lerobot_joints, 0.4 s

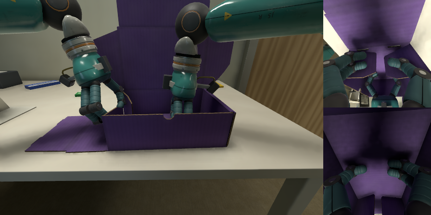R joints 93 42 -72 92 -99 79 67, 501 -36 3, 0 11 -99, -100 -5 0, 42, tips 0 -30 130, 12 29 130, -12 29 130. L joints 77 56 -51 102 -93 80 49, 491 111 42, -4 -34 -94, 99 -15 1, 42, tips 0 30 129, 12 -29 130, -12 -29 130. Torso joints 413. Base. Head 0 24. Camera 191 0 197, 91 0 -41, 0 -100 0
{"right_j1.pos": 93.0, "right_j2.pos": 41.6, "right_j3.pos": -72.1, "right_j4.pos": 92.4, "right_j5.pos": -99.2, "right_j6.pos": 79.1, "right_j7.pos": 67.3, "right_grip.pos": 33, "right_thumb_x.pos": 0.0, "right_thumb_y.pos": -29.9, "right_thumb_z.pos": 130.1, "right_index_x.pos": 11.5, "right_index_y.pos": 28.8, "right_index_z.pos": 129.7, "right_middle_x.pos": -11.5, "right_middle_y.pos": 29.1, "right_middle_z.pos": 130.4, "left_j1.pos": 76.8, "left_j2.pos": 56.2, "left_j3.pos": -50.8, "left_j4.pos": 101.8, "left_j5.pos": -92.5, "left_j6.pos": 79.9, "left_j7.pos": 48.9, "left_grip.pos": 34, "left_thumb_x.pos": 0.0, "left_thumb_y.pos": 30.4, "left_thumb_z.pos": 129.2, "left_index_x.pos": 11.5, "left_index_y.pos": -29.3, "left_index_z.pos": 130.3, "left_middle_x.pos": -11.5, "left_middle_y.pos": -29.1, "left_middle_z.pos": 130.3, "t1.pos": 412.9, "forward.pos": 0.0, "left.pos": 0.0, "turn_left.pos": 0.0, "pan.pos": 0.0, "tilt.pos": 24.1}

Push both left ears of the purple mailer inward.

{"right_j1.pos": 92.0, "right_j2.pos": 41.6, "right_j3.pos": -72.6, "right_j4.pos": 92.3, "right_j5.pos": -100.2, "right_j6.pos": 77.7, "right_j7.pos": 67.0, "right_grip.pos": 35, "right_thumb_x.pos": 0.0, "right_thumb_y.pos": -29.9, "right_thumb_z.pos": 129.1, "right_index_x.pos": 11.5, "right_index_y.pos": 32.8, "right_index_z.pos": 136.7, "right_middle_x.pos": -11.5, "right_middle_y.pos": 29.2, "right_middle_z.pos": 130.3, "left_j1.pos": 79.2, "left_j2.pos": 50.6, "left_j3.pos": -52.9, "left_j4.pos": 101.2, "left_j5.pos": -95.5, "left_j6.pos": 79.9, "left_j7.pos": 53.8, "left_grip.pos": 34, "left_thumb_x.pos": 0.0, "left_thumb_y.pos": 30.7, "left_thumb_z.pos": 129.4, "left_index_x.pos": 11.5, "left_index_y.pos": -29.3, "left_index_z.pos": 130.3, "left_middle_x.pos": -11.5, "left_middle_y.pos": -29.0, "left_middle_z.pos": 130.4, "t1.pos": 412.2, "forward.pos": 0.0, "left.pos": 0.0, "turn_left.pos": 0.0, "pan.pos": 0.0, "tilt.pos": 24.1}
